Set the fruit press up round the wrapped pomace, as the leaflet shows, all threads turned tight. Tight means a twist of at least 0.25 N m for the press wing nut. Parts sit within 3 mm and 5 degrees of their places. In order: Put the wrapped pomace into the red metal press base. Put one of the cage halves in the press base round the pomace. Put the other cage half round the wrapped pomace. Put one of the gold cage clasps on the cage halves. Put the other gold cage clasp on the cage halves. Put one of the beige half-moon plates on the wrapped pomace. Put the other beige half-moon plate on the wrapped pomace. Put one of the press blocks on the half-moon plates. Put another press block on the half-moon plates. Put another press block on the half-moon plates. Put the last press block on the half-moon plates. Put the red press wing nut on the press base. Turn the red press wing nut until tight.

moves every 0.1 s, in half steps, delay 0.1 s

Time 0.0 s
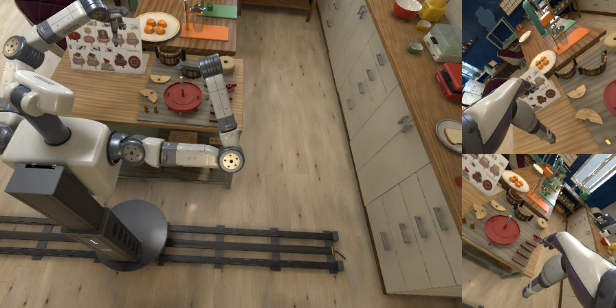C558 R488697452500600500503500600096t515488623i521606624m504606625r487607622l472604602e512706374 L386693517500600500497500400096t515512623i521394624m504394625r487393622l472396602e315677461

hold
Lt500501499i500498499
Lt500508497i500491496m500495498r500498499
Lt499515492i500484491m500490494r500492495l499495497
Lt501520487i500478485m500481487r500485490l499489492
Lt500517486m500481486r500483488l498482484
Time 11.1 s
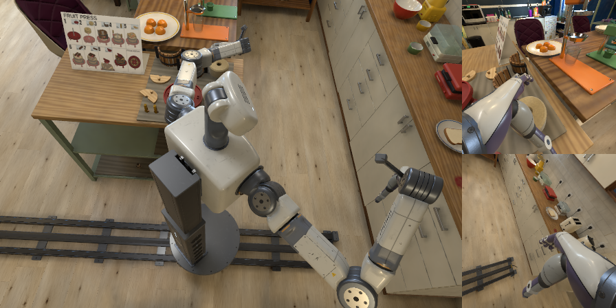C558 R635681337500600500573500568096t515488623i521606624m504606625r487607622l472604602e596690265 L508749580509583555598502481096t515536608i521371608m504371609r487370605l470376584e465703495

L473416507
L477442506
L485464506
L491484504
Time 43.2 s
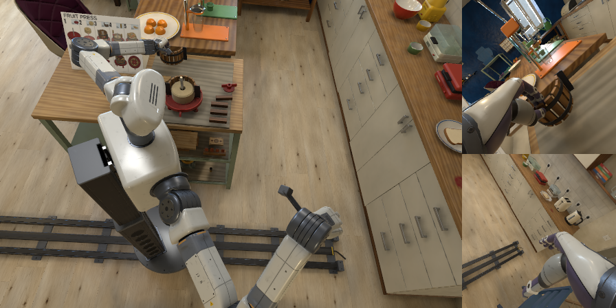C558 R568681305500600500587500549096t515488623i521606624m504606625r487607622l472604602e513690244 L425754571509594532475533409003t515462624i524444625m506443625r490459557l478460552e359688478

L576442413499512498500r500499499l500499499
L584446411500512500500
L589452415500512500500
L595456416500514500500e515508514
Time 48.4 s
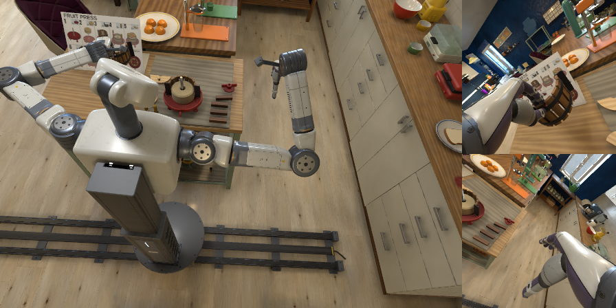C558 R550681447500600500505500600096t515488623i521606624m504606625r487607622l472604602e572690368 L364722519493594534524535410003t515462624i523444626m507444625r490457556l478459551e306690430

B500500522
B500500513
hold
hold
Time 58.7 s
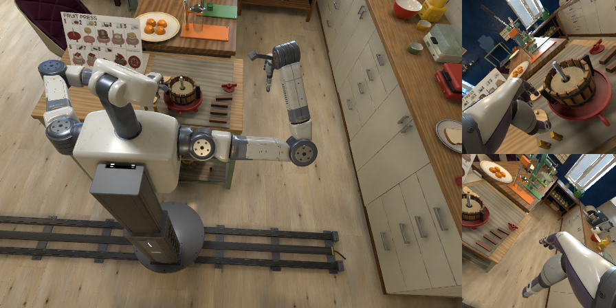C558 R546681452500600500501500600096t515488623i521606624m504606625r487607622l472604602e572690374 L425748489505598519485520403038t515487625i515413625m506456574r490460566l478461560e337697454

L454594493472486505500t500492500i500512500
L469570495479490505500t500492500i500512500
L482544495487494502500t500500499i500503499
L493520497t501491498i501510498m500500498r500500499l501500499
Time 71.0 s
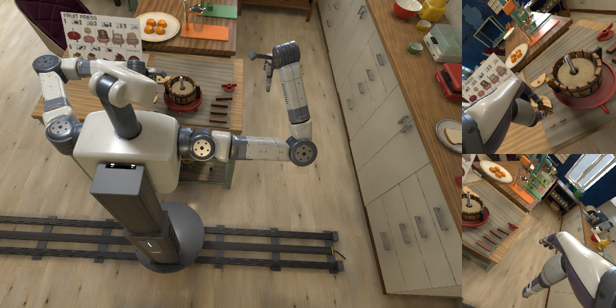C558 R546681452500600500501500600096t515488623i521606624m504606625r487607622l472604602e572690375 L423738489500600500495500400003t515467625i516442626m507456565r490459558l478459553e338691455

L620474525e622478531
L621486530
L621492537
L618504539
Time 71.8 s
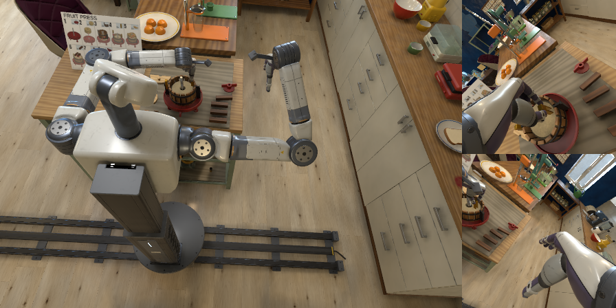C558 R546681452500600500501500600096t515488623i521606624m504606625r487607622l472604602e572691375 L469733503499600500495500400003t515467625i516442626m507456565r490459558l478459553e387687462

L511506509t502490497r500499499
hold
L498502501
hold
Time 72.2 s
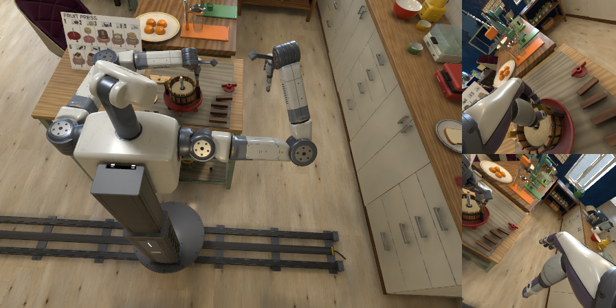C558 R546681452500600500501500600096t515488623i521606624m504606625r487607622l472604602e572691375 L472734504500600500495500400003t515466625i516442626m507456565r490458557l478459553e389688462

hold
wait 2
L500500500
hold
L501504502500502500500
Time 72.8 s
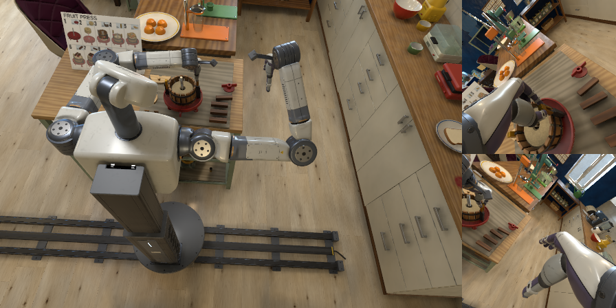C558 R546681452500600500501500600096t515488623i521606624m504606625r487607622l472604602e572691375 L472735504500600500495500400003t516466625i516442626m507456565r490458557l478459552e389688462

L501508502
L500510503
L498512501
L498516501
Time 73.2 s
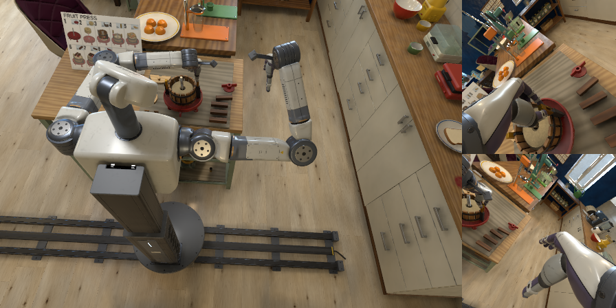C558 R546681452500600500501500600096t515488623i521606624m504606625r487607622l472604602e572691375 L472736505500600500495500400003t516466625i516442626m507456565r490458557l478459552e389689462

L500520500
L500524500
L502528499
L500530500
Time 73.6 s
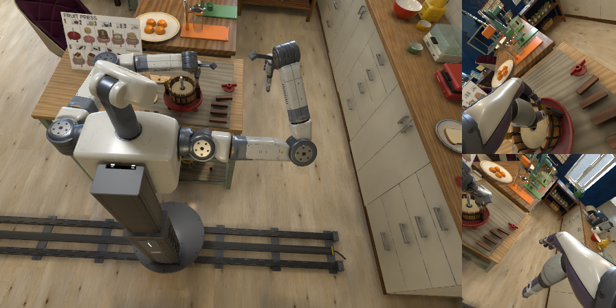C558 R546681452500600500501500600096t515488623i521606624m504606625r487607622l472604602e572691375 L472740505500600500495500400003t516466625i516442626m507456565r490458557l478459552e389692462

L500526500
L500522500
L500516500
L500508500
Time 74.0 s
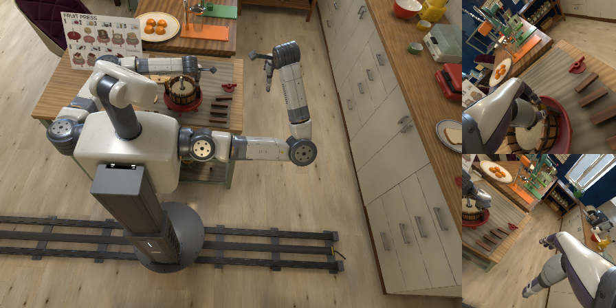C558 R546681452500600500501500600096t515488623i521606624m504606625r487607622l472604602e572691375 L472746505500600500495500400003t516466625i516442626m507456565r490458557l478459552e389694462

L500504500
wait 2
Lt501493498i501507498
Lt500498499i500502499
Lt500501500i500499500
Lt500503500i500497500
Lt500505500i499495500
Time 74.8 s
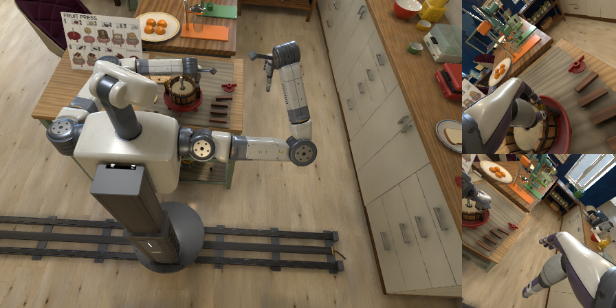C558 R546681452500600500501500600096t515488623i521606624m504606625r487607622l472604602e572691375 L472746505500600500495500400004t515467625i516441626m507456565r490458557l478459552e389695462

Lt500510500i499489499m500500502r500501504l500501502
Lt500506499i499492499l501502503
Lt500503500i500496500m499501507r500501503l501501505
Lt500499500r500500502
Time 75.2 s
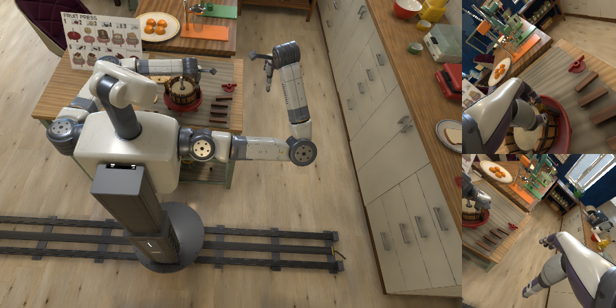C558 R546681452500600500501500600096t515488623i521606624m504606625r487607622l472604602e572691375 L472746505500600500495500400016t515475625i515432625m507456566r490459560l478460554e389695462

L500498500i500501500r500500502l500500503
L500494500m500500502
L498484501m500500502r500500502l500500502
L497472502500504500500r500500502
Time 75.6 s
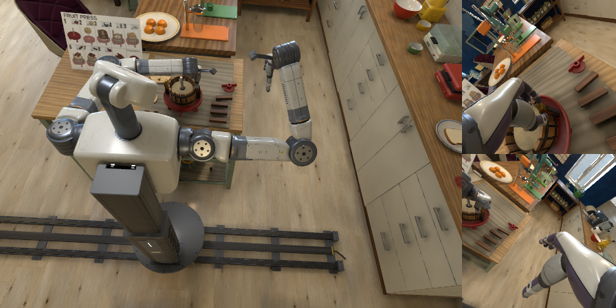C558 R546681452500600500501500600096t515488623i521606624m504606625r487607622l472604602e572691375 L472746505500600500495500400015t515474625i515432626m506457572r490459563l479461558e389694462

L489460508501512502500m500499502e482474505
L473450517500524500500r500500502e459468507
L450448526500538500500r500501501
L423454532500552500500r500501501
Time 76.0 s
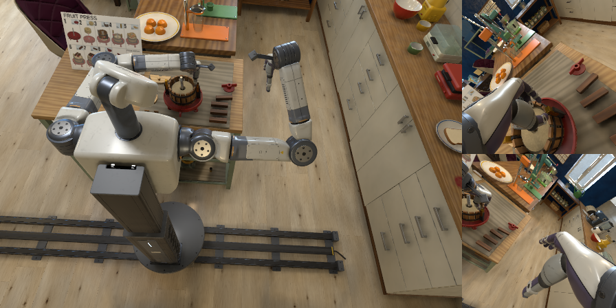C558 R546681452500600500501500600096t515488623i521606624m504606625r487607622l472604602e572691375 L470739506499600501487501401015t515474625i515432625m506457574r490459565l479461559e385690463

L399468534500562500500
L387486531499566498500
L382504524497566500500
L382522520498566501500e384526474
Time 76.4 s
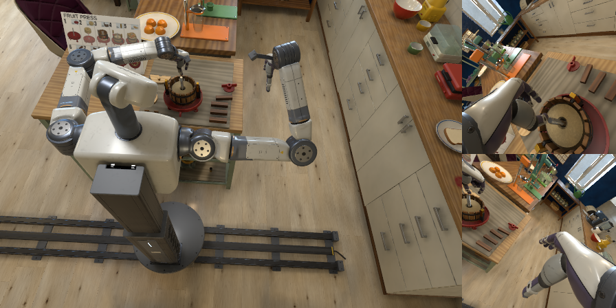C558 R546681452500600500501500600096t515488623i521606624m504606625r487607622l472604602e572691375 L449732513500600501445500416015t515474625i515432625m506457574r490460566l479461560e355691461

L385538517500566500500
L390550514499564498500
L399564513499564498500
L406578512500566500500
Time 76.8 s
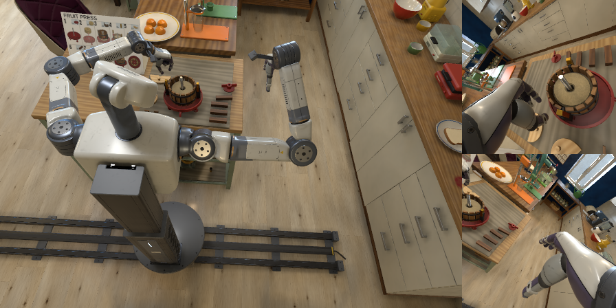C558 R546681452500600500501500600096t515488623i521606624m504606625r487607622l472604602e572691375 L427740515500600500415500448015t515474625i515432625m506457574r490460566l479461560e338700455

L419590510500564500500
L429600511500564500500
L447602508500560500500
L461596508501554502500
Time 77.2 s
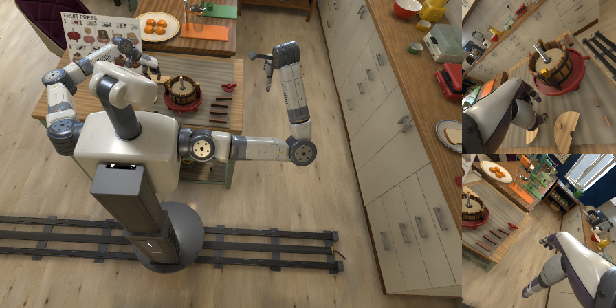C558 R546681452500600500501500600096t515488623i521606624m504606625r487607622l472604602e572691375 L412755517501600500401501484015t515474625i515432625m506457574r490460566l479461560e337709453

L475580506501544502500e544526511
L483554504501530502500
L492530503501518502500
hold
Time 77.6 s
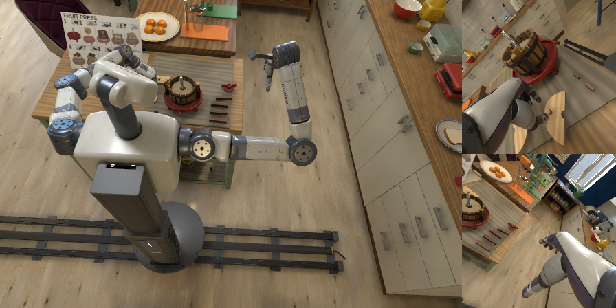C558 R546681452500600500501500600096t515488623i521606624m504606625r487607622l472604602e572691375 L406772518500600500401500516015t515474625i515432625m506457574r490460566l479461560e346716454

L500502500
hold
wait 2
L500502500
L500506500
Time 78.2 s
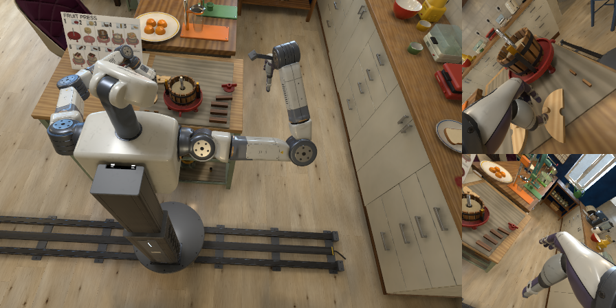C558 R546681452500600500501500600096t515488623i521606624m504606625r487607622l472604602e572691375 L406773518500600500402500518015t515474625i515432625m506457574r490460566l479461560e346716455

L500514500
L500522500
L500526500
L500526500t499494500i500505500
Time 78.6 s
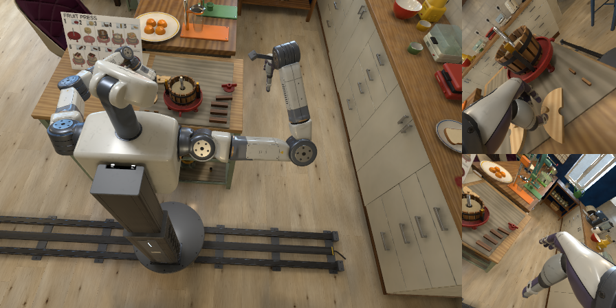C558 R546681452500600500501500600096t515488623i521606624m504606625r487607622l472604602e572691375 L406776518500600500402500518015t515474625i515432625m506457574r490460566l479461560e347717454

L500518500
L500512500t500494500i500506500
Lt500495500i500506500
Lt500495500i500506500
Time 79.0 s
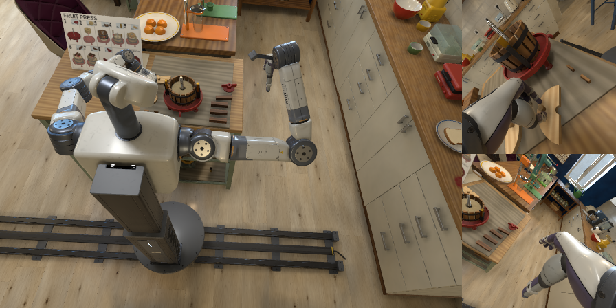C558 R546681452500600500501500600096t515488623i521606624m504606625r487607622l472604602e572691375 L406779518500600500402500518007t515468625i515437626m506457574r490460566l479461560e348719454

Lt500495500i501506500
Lt500498499i500503499
Lt501494498i501506498m500500499r500500499l500500499
Lt501489496i502510496m500500497r500500497l500500497
Ll501500497
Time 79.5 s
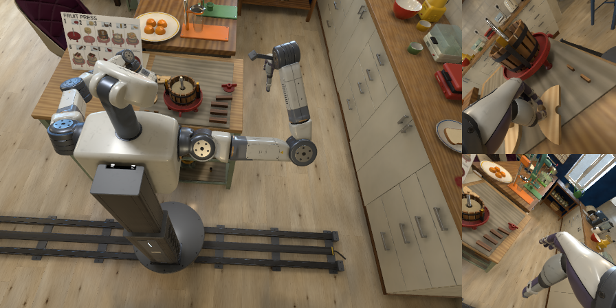C558 R546681452500600500501500600096t515488623i521606624m504606625r487607622l472604602e572691375 L406779518500600500402500518003t515467625i516440626m506456574r490460566l479461559e348719454

L500498500t501489497i502511497m500500497r500500497
L500492500m500500497r500500497l501499498
L502478503500498500500m500500497l500500498
L505460511500496500500m500500497r500500497l500500498
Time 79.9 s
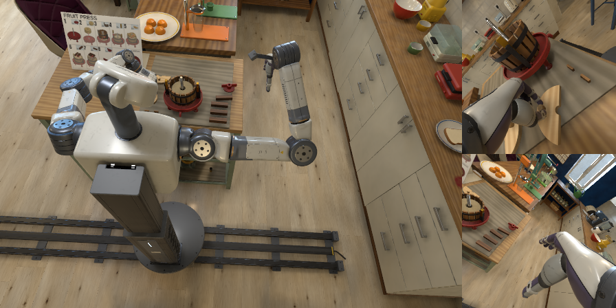C558 R546681452500600500501500600096t515488623i521606624m504606625r487607622l472604602e572691375 L406779518500600500402500518002t515466625i516441626m506456570r490460562l479460556e348718454

L513436522500494500500m500500497r500500497l500500498
L521412534500490500500e522454521
L532396541500486500500m500500497r500499497l500499498e530438525
L538390547500484500500
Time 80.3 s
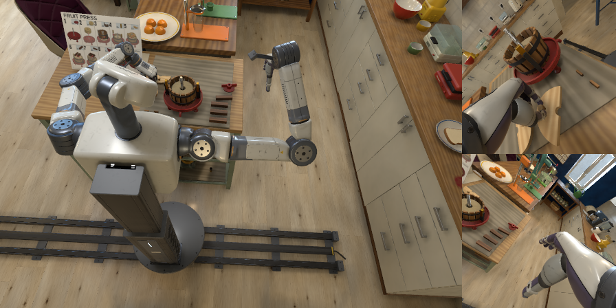C558 R546681452500600500501500600096t515488623i521606624m504606625r487607622l472604602e572691375 L408767522500600500401500513002t515466625i516441626m506456567r490460559l479460554e350713456

L550388543500480500500m500500497l500499498
L561394538500478500500
L574404529500474500500m500499498r499499499l500499499
L589414518500472500500
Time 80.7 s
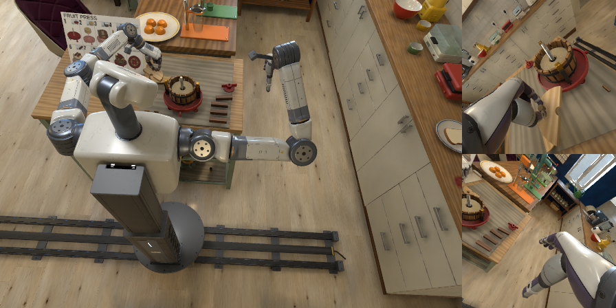C558 R546681452500600500501500600096t515488623i521606624m504606625r487607622l472604602e572691375 L417746531500600500400500500002t515466625i516441626m506456564r491459557l478459551e359701461

L600434500500468500500
L607458478500464500500t502489496i501510496r500498499e517472503
L605486458501462502500
L592512440502462499500
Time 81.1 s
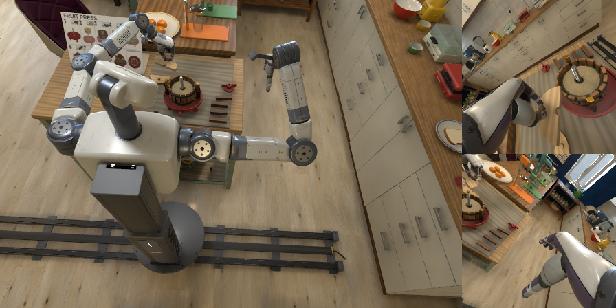C558 R546681452500600500501500600096t515488623i521606624m504606625r487607622l472604602e572691375 L436732532500600499402500479003t515466625i516441626m506455563r490458556l478458551e367693463

L572530435502466499500
L546536441499474498500
L525530456499484498500
L510520473499492498500
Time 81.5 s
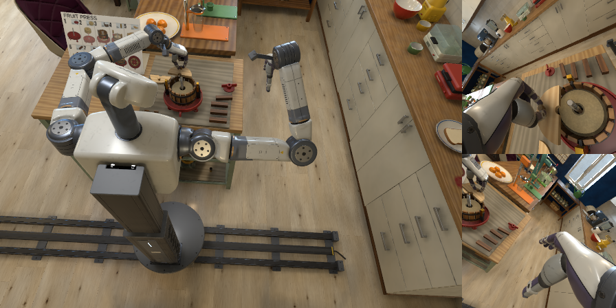C558 R546681452500600500501500600096t515488623i521606624m504606625r487607622l472604602e572691375 L451736520499600500409500458003t515466624i516441625m506455563r490457555l478458551e364693463

L502510489
hold
hold
hold
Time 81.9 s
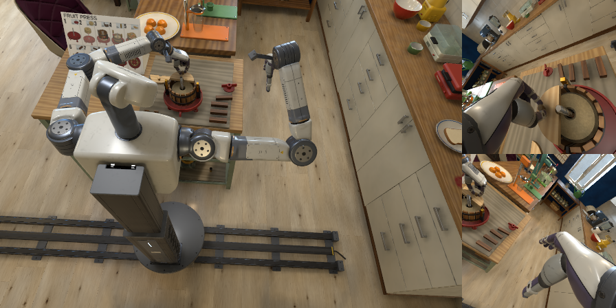C558 R546681452500600500501500600096t515488623i521606624m504606625r487607622l472604602e572691375 L453739517500600500411500454003t515466624i516441625m506455563r490457555l478458551e362694462

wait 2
L499500498
L498502497499500498500
L498504494498500497500
L498508494498500497500
